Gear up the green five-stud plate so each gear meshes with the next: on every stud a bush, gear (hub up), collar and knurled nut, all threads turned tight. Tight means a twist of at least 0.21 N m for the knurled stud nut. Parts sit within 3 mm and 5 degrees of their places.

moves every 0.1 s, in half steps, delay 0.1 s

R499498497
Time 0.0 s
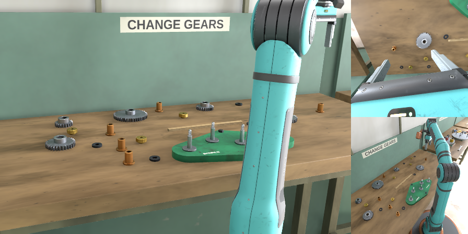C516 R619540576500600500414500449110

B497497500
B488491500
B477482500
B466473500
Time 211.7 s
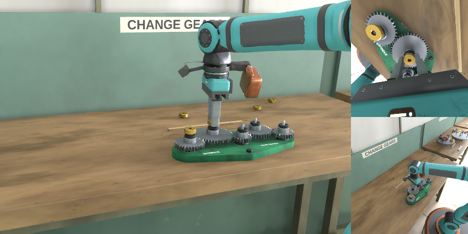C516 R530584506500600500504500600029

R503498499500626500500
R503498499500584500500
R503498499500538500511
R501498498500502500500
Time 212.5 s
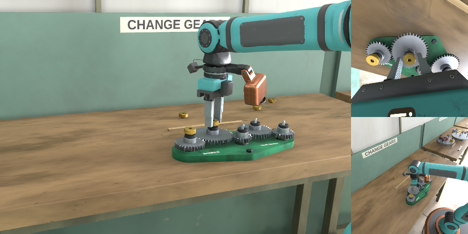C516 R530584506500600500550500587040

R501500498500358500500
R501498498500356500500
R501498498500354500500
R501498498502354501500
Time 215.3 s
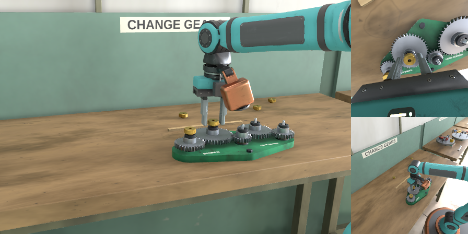C516 R530584506500600499594501535040

hold
hold
hold
R503498499500510500460
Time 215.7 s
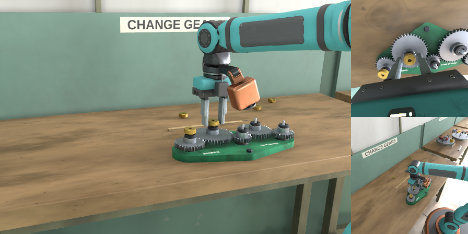C516 R530584506500600500591500542040

R503498499500528500500
R501498498500564500500
R501498498500600500500
R501498498500628500500
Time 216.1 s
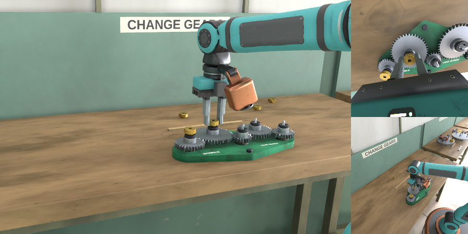C516 R530584506500600500597500523029

R501498498500640500500
R501498498502644501500
R501498498502644501500
R501498498502646501500
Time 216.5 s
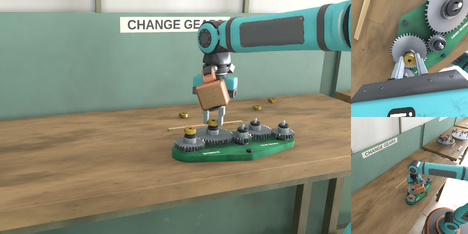C516 R530584506500600500591500459029

R501498498500646500500
R501498498500646500500
R501498498502646501500
R501498498502646501500
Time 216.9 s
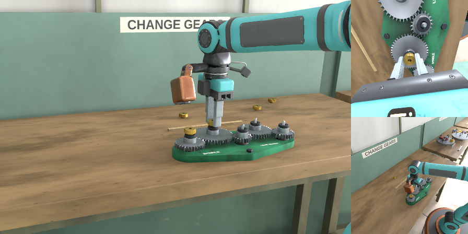C516 R530585506500600500524500403029

R501498498502646501500
R501498498502646501500
R500498500500646500500
R500498500500646500500
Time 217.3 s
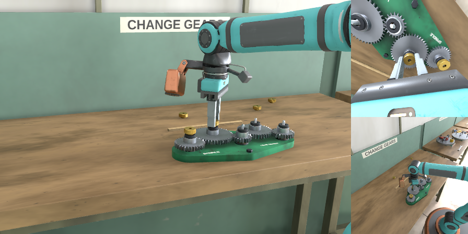C516 R530585505500600500447500415029

R500498500500646500500
R500498500500646500500
R500498500501646498500
R500498500501646498500
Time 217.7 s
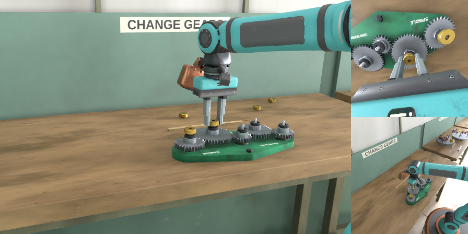C516 R530585505500600500405500470029

R500498500501646498500
R503498499501646498500
R503498499501646498500
R503498499501646498500
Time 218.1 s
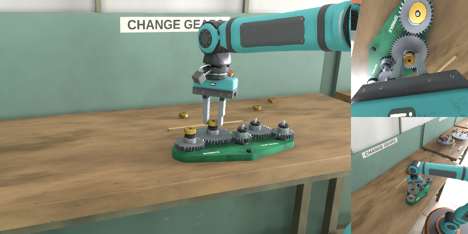C516 R530585505500600500412500548029

R503498499501646498500
R503498499501646498500
R503498499500646500500
R503498499500646500500
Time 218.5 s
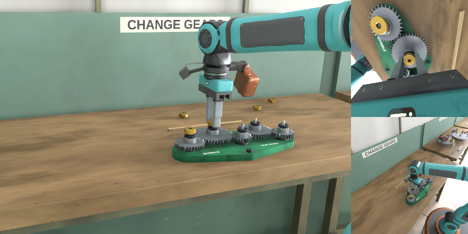C516 R530585506500600500474500597029

R503498499498646499500
R503498499500626500500
R503498499500584500500
R501498498500538500511
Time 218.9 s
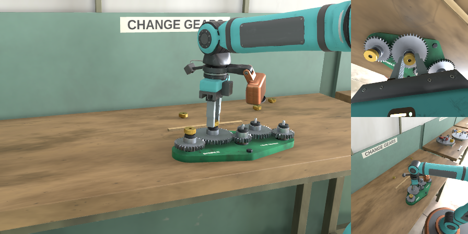C516 R530585506500600500550500587029

R501498498500500500500
R501498498500462500500
R501498498500420500500
R503498499500384500500
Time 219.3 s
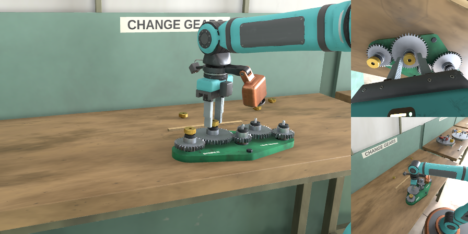C516 R530585506500600500555500584040

R503498499500362500500
R503498499500354500500
R501498498500350500500
R501498498500350500500
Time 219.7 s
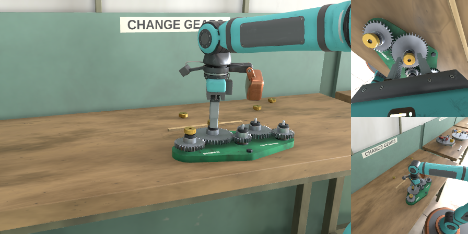C516 R531585506500600500484500599040

R501498498500348500500
R501498498500348500500
R501498498502348501500
R501498498502350501500
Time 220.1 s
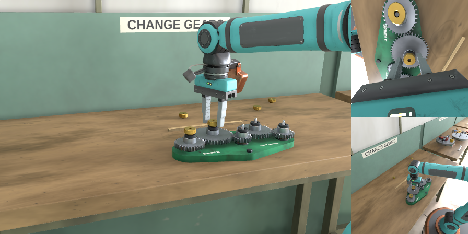C516 R530585506501600499416501555040

R501498498502350501500
R503498499500350500500
R503498499500348500500
R503498499500348500500
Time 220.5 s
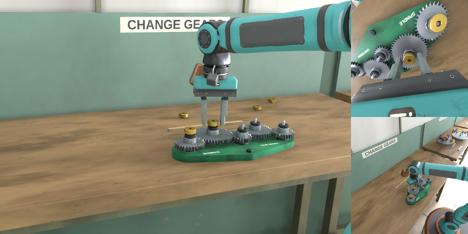C516 R530585506500600500401501485040

R501498498499348502500
R501498498499350502500
R501498498500350500500
R501498498500350500500
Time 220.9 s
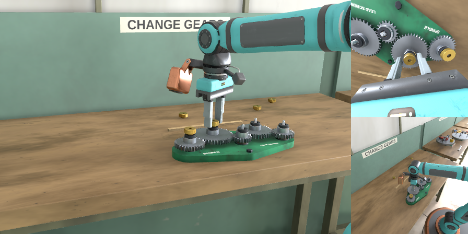C516 R530585506500600500445500417040

R501498498500350500500
R501498498500350500500
R501498498500348500500
R501498498500370500500
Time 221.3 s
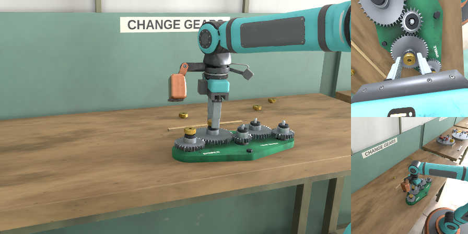C516 R530585505500600501534501406040

R500498500498412499500
hold
hold
R503498499
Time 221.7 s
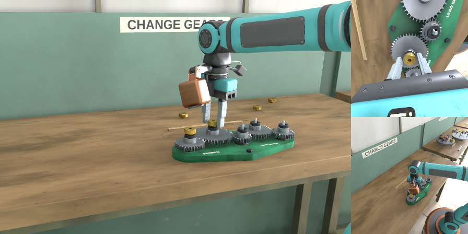C516 R530585506500600500573500432040

hold
hold
hold
R501498498502512501460
